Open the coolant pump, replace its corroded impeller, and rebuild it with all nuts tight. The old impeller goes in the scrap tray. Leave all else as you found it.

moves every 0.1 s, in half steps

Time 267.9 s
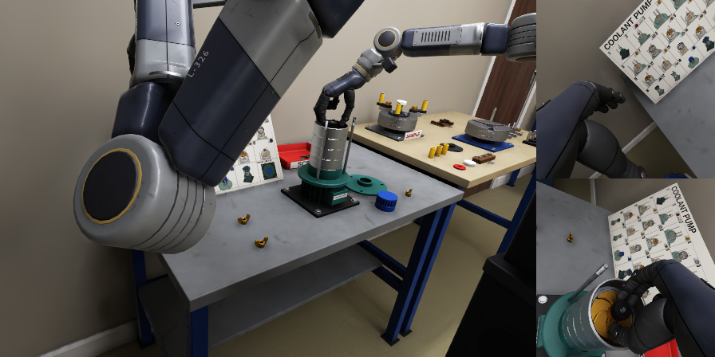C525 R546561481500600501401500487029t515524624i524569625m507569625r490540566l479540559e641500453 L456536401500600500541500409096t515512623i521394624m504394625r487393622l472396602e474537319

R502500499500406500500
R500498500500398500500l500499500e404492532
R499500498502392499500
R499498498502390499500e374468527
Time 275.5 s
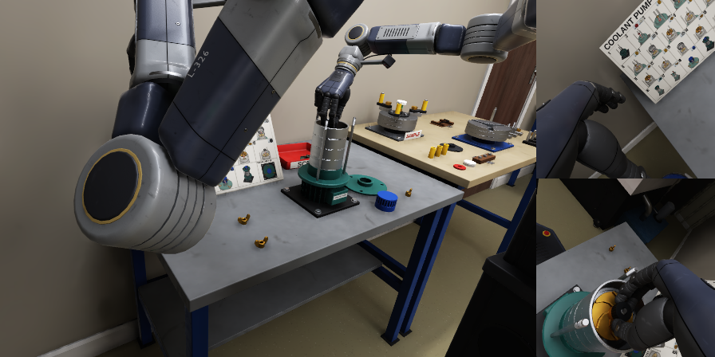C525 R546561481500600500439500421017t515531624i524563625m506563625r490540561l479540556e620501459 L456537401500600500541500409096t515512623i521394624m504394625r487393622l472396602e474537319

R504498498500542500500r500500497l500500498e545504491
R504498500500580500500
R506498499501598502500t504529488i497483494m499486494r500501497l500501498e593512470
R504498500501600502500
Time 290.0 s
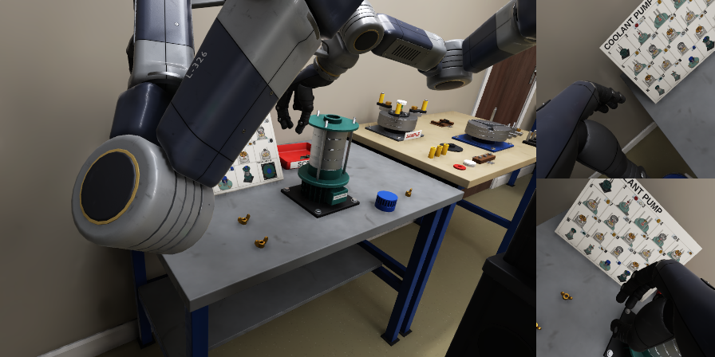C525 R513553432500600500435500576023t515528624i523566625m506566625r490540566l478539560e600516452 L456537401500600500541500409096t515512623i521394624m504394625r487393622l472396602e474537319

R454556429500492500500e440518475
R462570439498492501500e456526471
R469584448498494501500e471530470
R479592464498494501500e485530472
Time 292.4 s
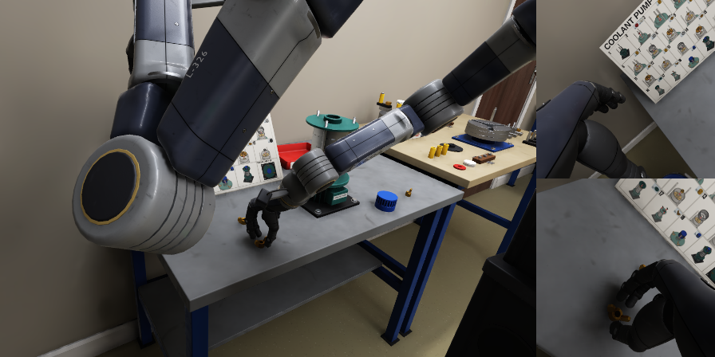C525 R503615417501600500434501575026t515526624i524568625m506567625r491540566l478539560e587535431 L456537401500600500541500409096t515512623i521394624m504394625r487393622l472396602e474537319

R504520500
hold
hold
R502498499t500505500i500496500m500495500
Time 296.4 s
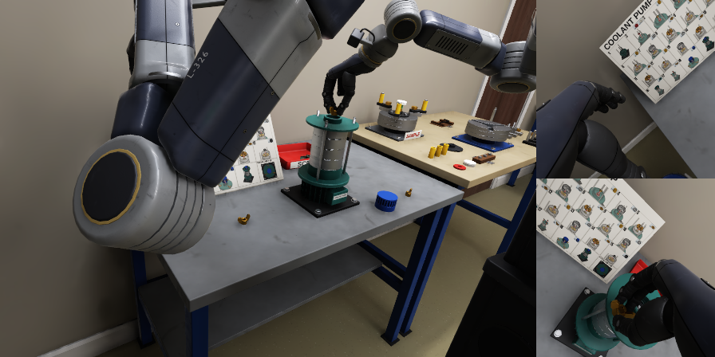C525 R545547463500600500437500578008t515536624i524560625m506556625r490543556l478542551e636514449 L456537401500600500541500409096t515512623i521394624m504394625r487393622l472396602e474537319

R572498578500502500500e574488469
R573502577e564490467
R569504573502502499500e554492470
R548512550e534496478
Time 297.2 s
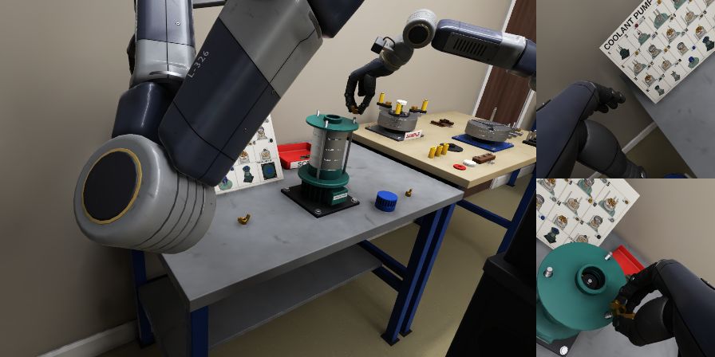C525 R561550482501600500439500579008t515536624i524560625m506556625r490543556l478542551e653512440 L456537401500600500541500409096t515512623i521394624m504394625r487393622l472396602e474537319

hold
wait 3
R499498498
hold
hold
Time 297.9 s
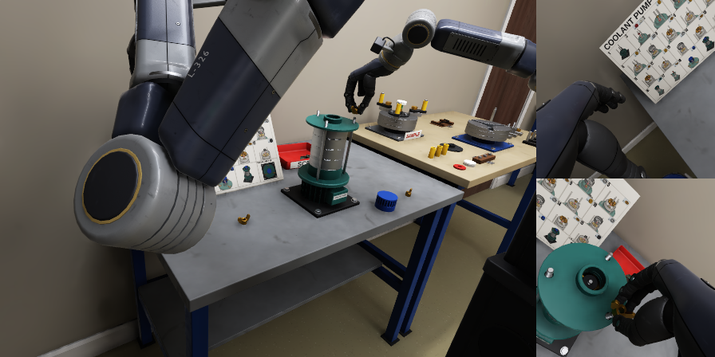C525 R561550482501600501439500579008t515536624i524560625m506556625r490543556l478542551e652512441 L456537401500600500541500409096t515512623i521394624m504394625r487393622l472396602e474537319

hold
R503504496
R503508496
R503514496
R501516497
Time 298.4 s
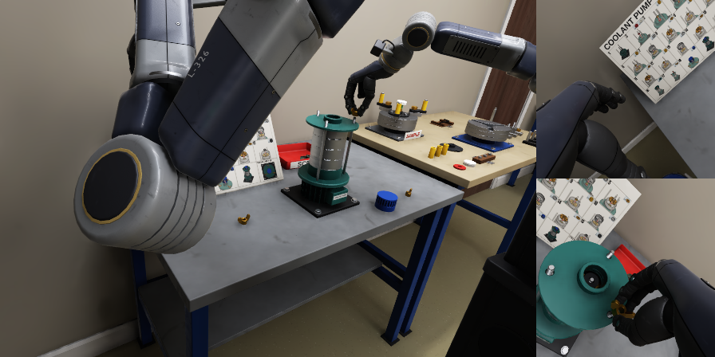C525 R561552481501600501439500579008t515536624i524560625m506556625r490543556l478542551e653513440 L456537401500600500541500409096t515512623i521394624m504394625r487393622l472396602e474537319

R501518497
R501516497
R501510497
hold
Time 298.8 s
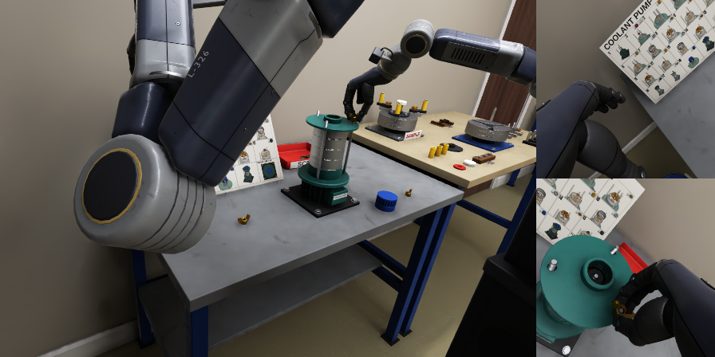C525 R561556481501600501439500579008t515536624i523560625m506556625r490543556l478542551e653515438 L456537401500600500541500409096t515512623i521394624m504394625r487393622l472396602e474537319

hold
Rt502511496i499492497m500496498
Rt501504499i500497499m500499499
Rt500499500i500501500m500501500
Rt500498500i499502500m500502500
Rt500497500i499503500m500503500
Rt500496500i500504500m500504500
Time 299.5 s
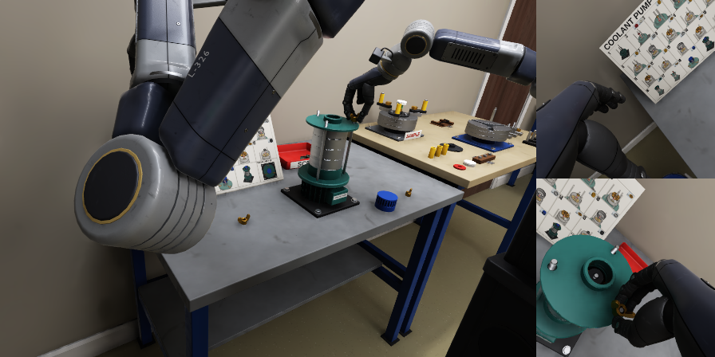C525 R561556481501600501439500579013t515533624i523563625m506559625r490543556l478542551e653515438 L456537401500600500541500409096t515512623i521394624m504394625r487393622l472396602e474537319

Rt500493500i500507500m500510500r500498504l501498503
Ri500504500m500510500r500499504l500499503
Rm500505500r500498506l500499504
Rr500500504
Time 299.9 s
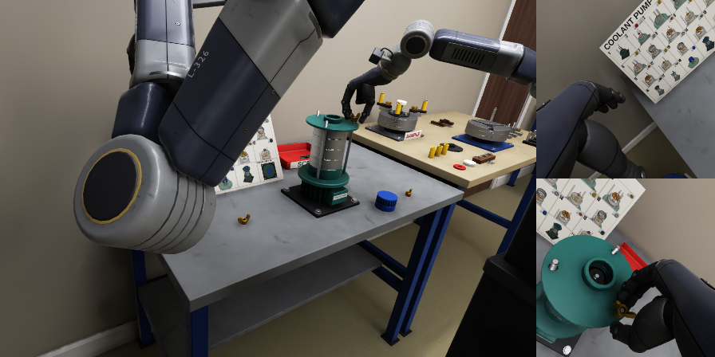C525 R561556481501600500439500579027t515527624i523568625m506569625r490541560l478541554e652515438 L456537401500600500541500409096t515512623i521394624m504394625r487393622l472396602e474537319

R501494497r500500504
R497466495r500500502l500500502
R486442489r500500502
R456454471498498501500r500500502e466478540
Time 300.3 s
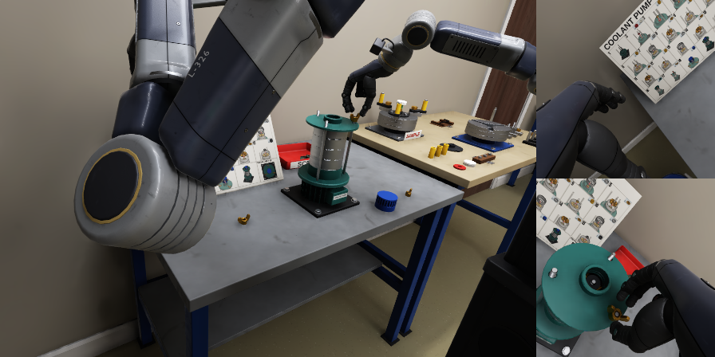C525 R560549480501600501439500579027t515526624i523568625m506568625r490541564l478540557e651512441 L456536401500600500541500409096t515512623i521394624m504394625r487393622l472396602e474537319

R423478452498496501500l501500501e441488546
R408492444500494500500r500499501e421496547
R406498440500494500500e413502540
R408500439500496500500l500499501e407504534
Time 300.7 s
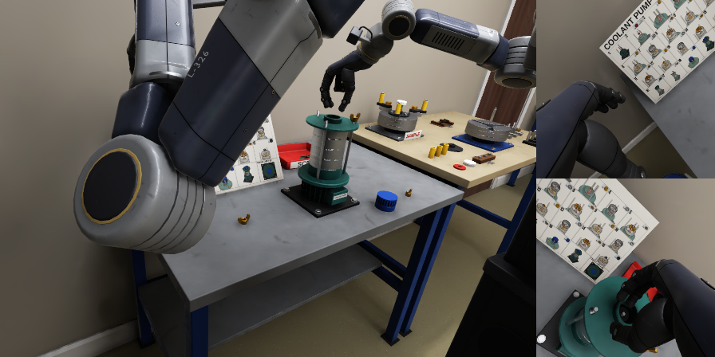C525 R541547469501600500436501576027t515526624i523568625m506568625r490540566l479540558e636511451 L456537401500600500541500409096t515512623i521394624m504394625r487393622l472396602e474537319

R408500439500496500500e400502529
R408502439501494502500e398500521
R409504441501494502500l501500501e399498514
R410512443500496500500e402498506
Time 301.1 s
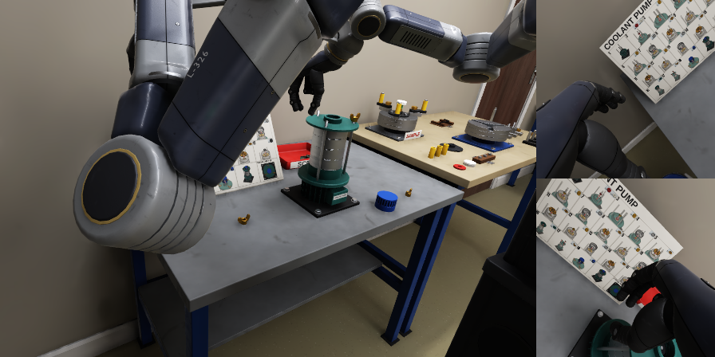C525 R520547456501600500433501574027t515526624i523568625m506568625r490540566l478539559e613511456 L456537401500600500541500409096t515512623i521394624m504394625r487393622l472396602e474537319

R413522444500496500500e405502495
R418538446499494503500e416510485
R425556451499494503500
R439572460501496502500
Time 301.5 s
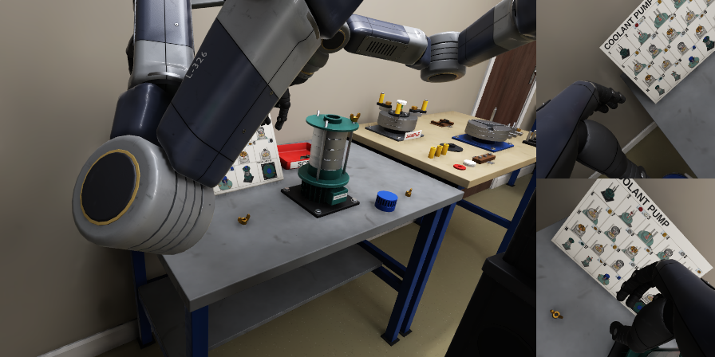C525 R502556445501600499430501571027t515526624i523568625m506568625r490540566l479540559e594513453 L456537401500600500541500409096t515512623i521394624m504394625r487393622l472396602e474537319

R454586467501496502500
R468598476501494502500e476532472
R479606486499494503500e486530473
R492608493499494503500e495534473
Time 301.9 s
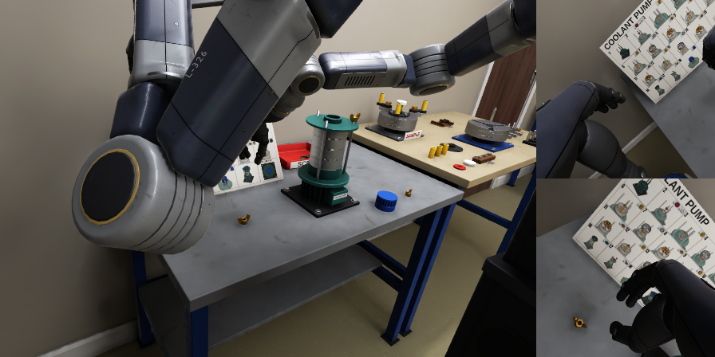C525 R493577439501600499427501569027t515526624i523568625m506568625r490540566l479540560e587520446 L456537401500600500541500409096t515512623i521394624m504394625r487393622l472396602e474537319

R500610496e499538471
R502610499500496500500e496536471
R504604500500494500500e493532470
R504576500e495522478
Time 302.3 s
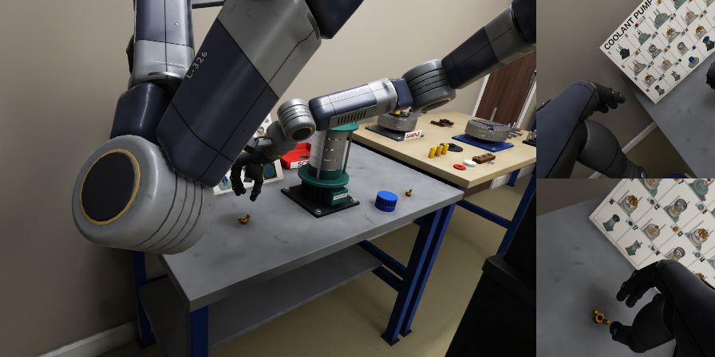C525 R492600438501600499425501566027t515526624i523568625m506568625r490540566l479540560e586527440 L456537401500600500541500409096t515512623i521394624m504394625r487393622l472396602e474537319

R504544500e497512486
R503518501
R504506500
hold
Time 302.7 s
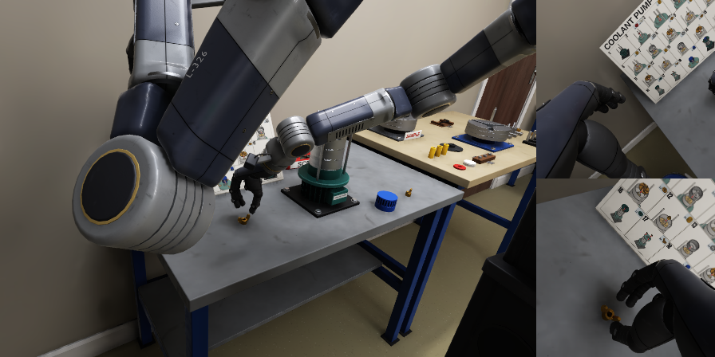C525 R492607438501600499425501566027t515526624i523568625m506568625r490540566l479540560e585529438 L456537401500600500541500409096t515512623i521394624m504394625r487393622l472396602e474537319

R503498501
hold
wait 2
R503496501
hold
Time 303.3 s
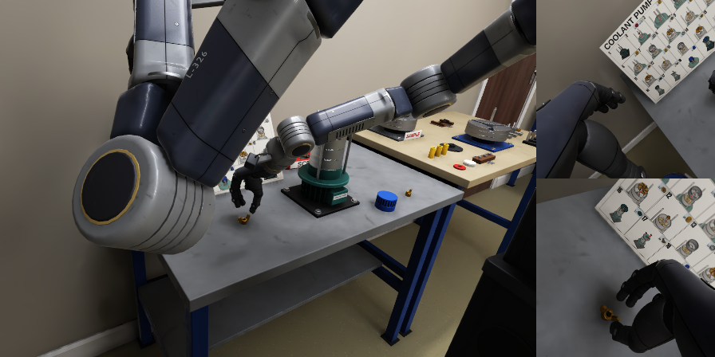C525 R492606439501600499425501566027t515526624i523568625m506568625r490540566l479540560e585529438 L456537401500600500541500409096t515512623i521394624m504394625r487393622l472396602e474537319

hold
hold
R498524501501508502500
R496548505501516502500
R498550501500512500500
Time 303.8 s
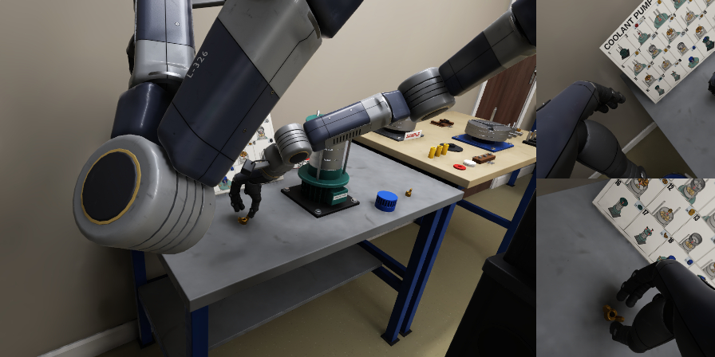C525 R491612439500600499429501570027t515526624i523568625m506568625r490540566l479540560e583530435 L456537401500600500541500409096t515512623i521394624m504394625r487393622l472396602e474537319

R500536500
R502520499
hold
hold
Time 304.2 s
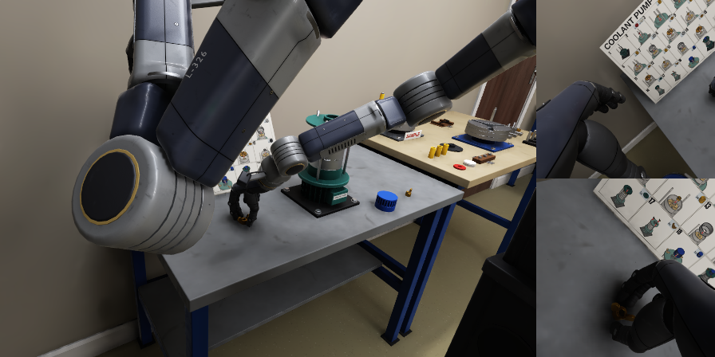C525 R491617439500600499430501571027t515526624i523568625m506568625r490540566l479540560e581532432 L456537401500600500541500409096t515512623i521394624m504394625r487393622l472396602e474537319

Rt500503500i500496500m500496500
Rt500504500i500495500
Ri500495500m500495500
Rt500503500i500495500m500495500
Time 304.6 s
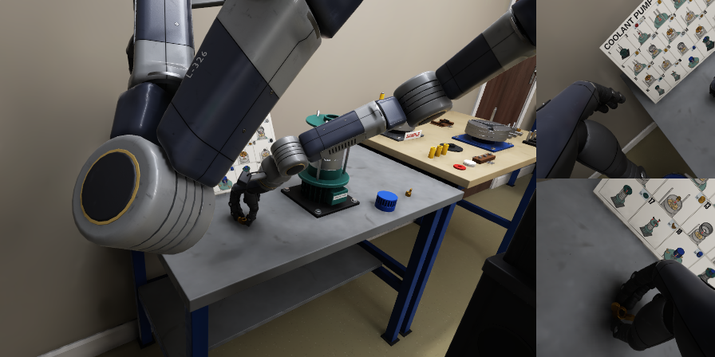C525 R491617439500600499430500571021t515529624i523565625m506565625r490540566l479540560e581532432 L456537401500600500541500409096t515512623i521394624m504394625r487393622l472396602e474537319

Rt500503500i500495500m500495500
R504500498500502500500t500503500i500494500m500495500
Rt499503500i500494500m500495500
Rt499504500i500494499m500495500
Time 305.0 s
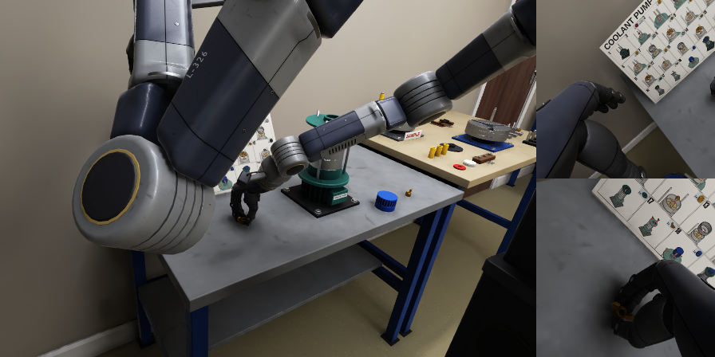C525 R491617440500600499431500572012t516532624i524560626m506559625r490540566l479540560e581532432 L456537401500600500541500409096t515512623i521394624m504394625r487393622l472396602e474537319

Rt500502499i500497499m500499499
Rt501509497i499496498m500497498r500500498l500500499
Rt502516495i498493498m500494497r500500497l500500497
Rt502517495i498492497m500493497r500500497
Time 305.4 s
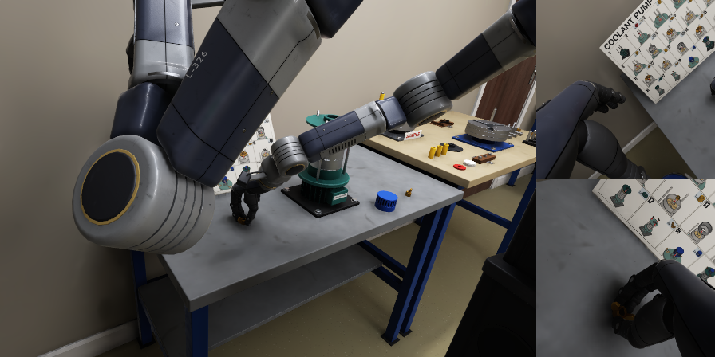C525 R491617439500600499431500572009t515534624i524558626m506557625r490540564l479540558e581532432 L456537401500600500541500409096t515512623i521394624m504394625r487393622l472396602e474537319

R503500501t502516495i498491497m500492497r500500497l501500497
Ri498490496m499492496r500500497
Rr500500497l501501498
Rr500500497l500500498
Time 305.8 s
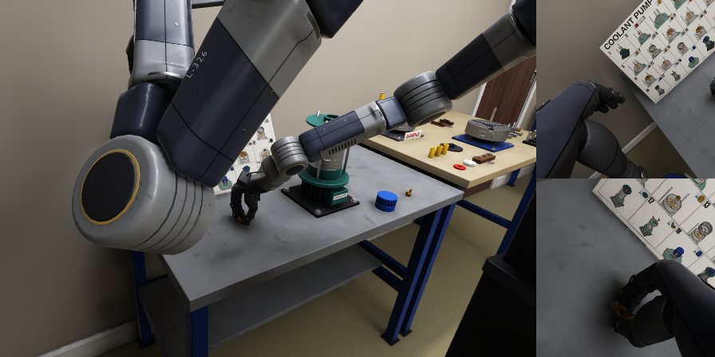C525 R491617439500600499431500572008t515534624i524558626m506557625r490540561l479540555e581532432 L456537401500600500541500409096t515512623i521394624m504394625r487393622l472396602e474537319

hold
R502494499m500493497r500501497l500500498
R504470498e506490515
R502438499e513482529
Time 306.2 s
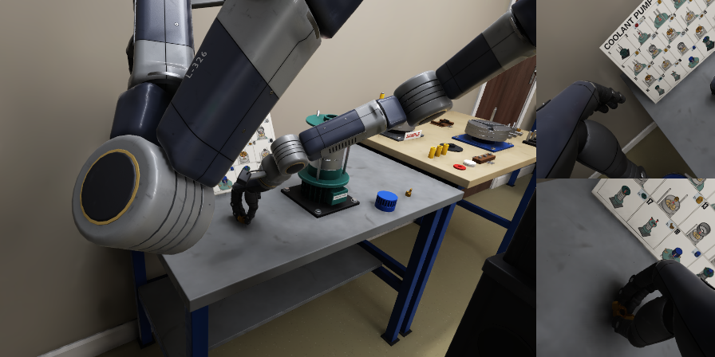C525 R491614439500600499431501572008t516534624i524558625m506557625r490540558l479540552e581531433 L456537401500600500541500409096t515512623i521394624m504394625r487393622l472396602e474537319

R503414501r500501499l500501499e517478534
R502400499500502500500e515476533
R502394499e509472531
R502394499500502500500r499501499l500501499e506470529
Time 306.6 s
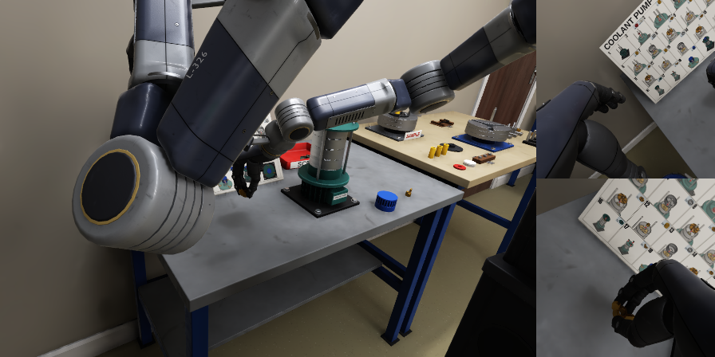C525 R491594440500600500431500573008t516534624i524558625m506557625r490541557l478541552e585526441 L456537401500600500541500409096t515512623i521394624m504394625r487393622l472396602e474537319

R506394504e504468529
R509394509499502498500e504466529
R515396517e508464529
R524400524500502500500e516464530
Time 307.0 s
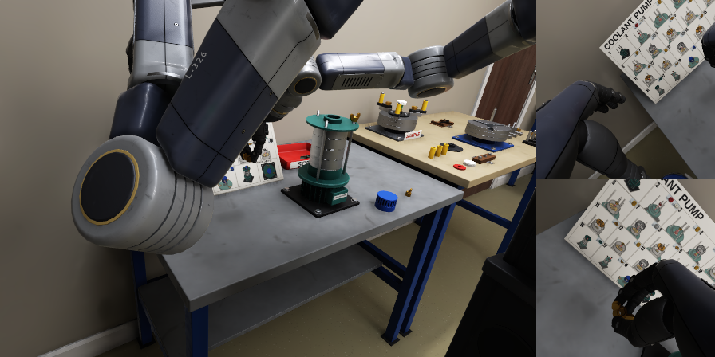C525 R493571442500600500432500574008t516534624i524558625m506557625r490542556l478542551e587519447 L456537401500600500541500409096t515512623i521394624m504394625r487393622l472396602e474537319

R534410536e529466530
R544418547500502500500e540470529
R553432558500504500500e550474528
R559448566e559480523
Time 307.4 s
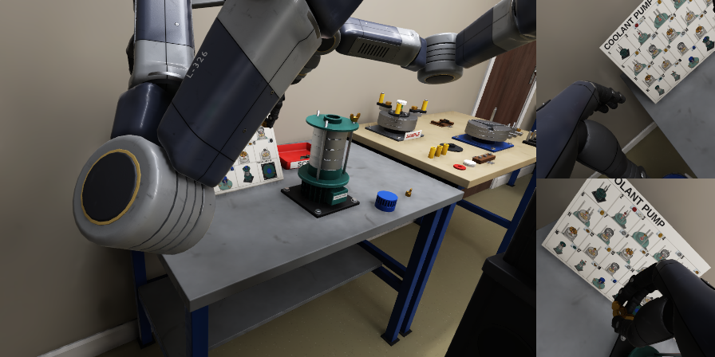C525 R502553452499600500434500575008t516534624i524558625m506557625r490542556l478542551e596512453 L456537401500600500541500409096t515512623i521394624m504394625r487393622l472396602e474537319

R564464573e567488517
R568476575498502501500e573492510
R571486576e572496504
R570492579500502500500e570496500
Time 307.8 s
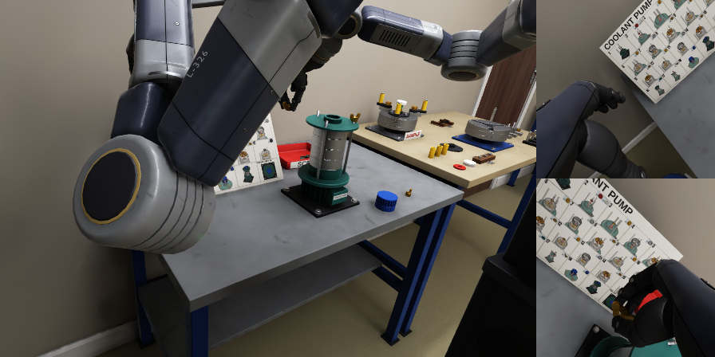C525 R516548468499600499435500576008t516534624i524558625m506557625r490542556l478542551e612510456 L456537401500600500541500409096t515512623i521394624m504394625r487393622l472396602e474537319

R570498579500504500500e563498497
R570500579e559498492
R569502577500502500500e555498489
R566506572e546498490
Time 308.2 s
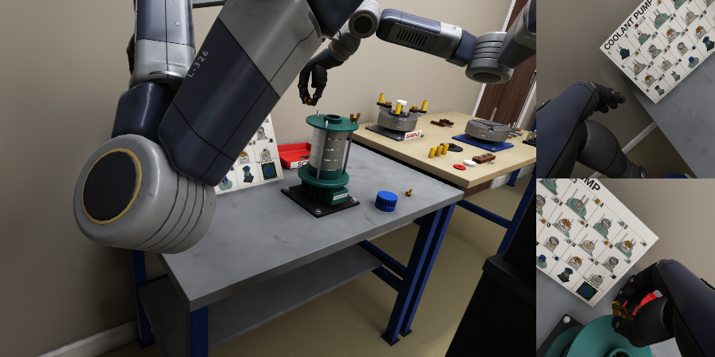C525 R531548486499600499436501577008t516534624i524558625m506557625r490542556l478542551e626510454 L456536401500600500541500409096t515512623i521394624m504394625r487393622l472396602e474537319

R545514549502502499500
R523518522
R506512504
R502504499
